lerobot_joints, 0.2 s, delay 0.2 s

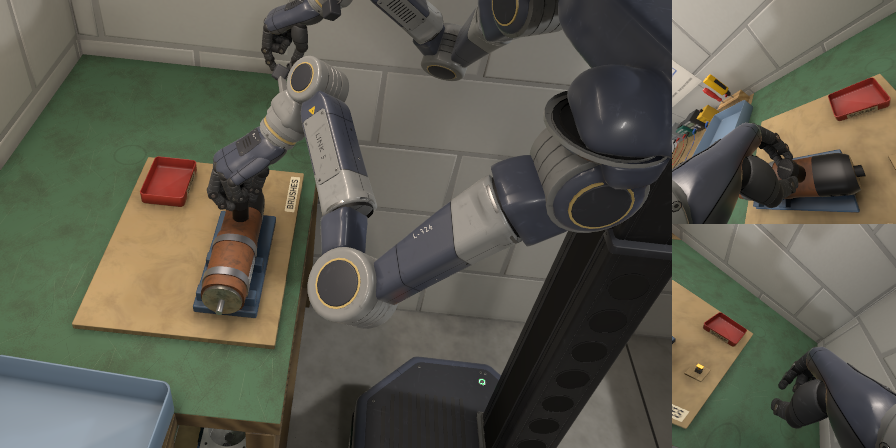R joints 63 48 -58 115 36 -94 22, 481 -288 1056, 6 0 -100, 100 -6 6, 6, tips 15 32 125, 16 62 125, 6 44 75, -10 40 66, -21 39 59. L joints 5 53 -65 91 11 -107 79, 504 11 987, 0 -1 -100, -92 -38 0, 21, tips 17 -29 124, 24 -64 125, 5 -64 125, -10 -42 56, -22 -42 51. Torso joints 645. Base. Camera 338 762 1685, 1 -72 -70, -99 -8 8
{"right_j1.pos": 62.9, "right_j2.pos": 47.7, "right_j3.pos": -57.9, "right_j4.pos": 115.4, "right_j5.pos": 36.1, "right_j6.pos": -93.5, "right_j7.pos": 22.4, "right_grip.pos": 6, "right_thumb_x.pos": 15.3, "right_thumb_y.pos": 31.6, "right_thumb_z.pos": 124.5, "right_index_x.pos": 15.8, "right_index_y.pos": 61.7, "right_index_z.pos": 125.4, "right_middle_x.pos": 6.1, "right_middle_y.pos": 43.6, "right_middle_z.pos": 74.7, "right_ring_x.pos": -10.1, "right_ring_y.pos": 39.7, "right_ring_z.pos": 65.9, "right_little_x.pos": -21.4, "right_little_y.pos": 38.9, "right_little_z.pos": 59.2, "left_j1.pos": 5.1, "left_j2.pos": 52.6, "left_j3.pos": -64.7, "left_j4.pos": 91.3, "left_j5.pos": 10.9, "left_j6.pos": -107.4, "left_j7.pos": 79.2, "left_grip.pos": 21, "left_thumb_x.pos": 16.6, "left_thumb_y.pos": -28.5, "left_thumb_z.pos": 124.2, "left_index_x.pos": 24.1, "left_index_y.pos": -64.4, "left_index_z.pos": 125.2, "left_middle_x.pos": 5.4, "left_middle_y.pos": -63.9, "left_middle_z.pos": 125.0, "left_ring_x.pos": -9.7, "left_ring_y.pos": -42.2, "left_ring_z.pos": 56.2, "left_little_x.pos": -21.9, "left_little_y.pos": -41.6, "left_little_z.pos": 50.6, "t1.pos": 645.0, "forward.pos": 0.0, "left.pos": 0.0, "turn_left.pos": 0.0}

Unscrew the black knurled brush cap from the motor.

{"right_j1.pos": 63.0, "right_j2.pos": 47.6, "right_j3.pos": -58.0, "right_j4.pos": 115.5, "right_j5.pos": 36.0, "right_j6.pos": -93.5, "right_j7.pos": 22.5, "right_grip.pos": 6, "right_thumb_x.pos": 15.5, "right_thumb_y.pos": 31.5, "right_thumb_z.pos": 124.5, "right_index_x.pos": 15.6, "right_index_y.pos": 62.0, "right_index_z.pos": 125.5, "right_middle_x.pos": 6.0, "right_middle_y.pos": 43.7, "right_middle_z.pos": 75.0, "right_ring_x.pos": -10.3, "right_ring_y.pos": 40.1, "right_ring_z.pos": 66.1, "right_little_x.pos": -21.0, "right_little_y.pos": 38.8, "right_little_z.pos": 59.6, "left_j1.pos": 9.3, "left_j2.pos": 52.4, "left_j3.pos": -66.7, "left_j4.pos": 94.3, "left_j5.pos": 13.6, "left_j6.pos": -102.1, "left_j7.pos": 70.3, "left_grip.pos": 28, "left_thumb_x.pos": 17.2, "left_thumb_y.pos": -25.0, "left_thumb_z.pos": 124.4, "left_index_x.pos": 24.0, "left_index_y.pos": -68.7, "left_index_z.pos": 125.0, "left_middle_x.pos": 5.4, "left_middle_y.pos": -67.8, "left_middle_z.pos": 125.3, "left_ring_x.pos": -9.7, "left_ring_y.pos": -41.2, "left_ring_z.pos": 56.2, "left_little_x.pos": -21.6, "left_little_y.pos": -41.6, "left_little_z.pos": 50.5, "t1.pos": 645.6, "forward.pos": 0.1, "left.pos": 0.0, "turn_left.pos": 0.0}
